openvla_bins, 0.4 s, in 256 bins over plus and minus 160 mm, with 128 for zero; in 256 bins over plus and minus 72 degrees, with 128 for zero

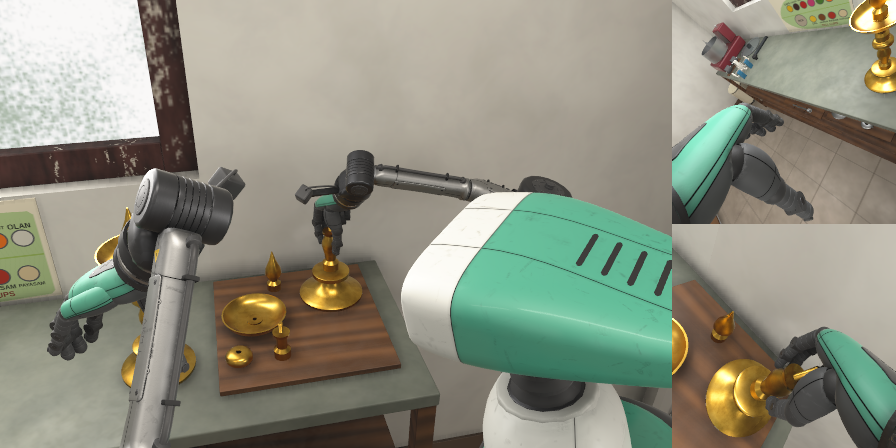R -12 38 1234, 2 87 50, -43 -44 79, 36, tips 15 20 125, 24 70 125, 5 71 125, -10 43 56, -22 42 51. L -216 132 639, 1 87 50, 94 17 -31, 96, tips 15 12 123, 21 -106 124, 4 -106 125, -13 -107 122, -28 -104 102. Base. Camera 1568, -1 -87 -50

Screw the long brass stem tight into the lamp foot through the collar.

128 129 128 127 64 91 100 128 129 128 128 129 128 129 129 128 128 126 134 128 127 133 128 128 128 128 128 128 255 128 128 128 128 128 128 128 128 128 128 128 128 128 128 128 128 128 128
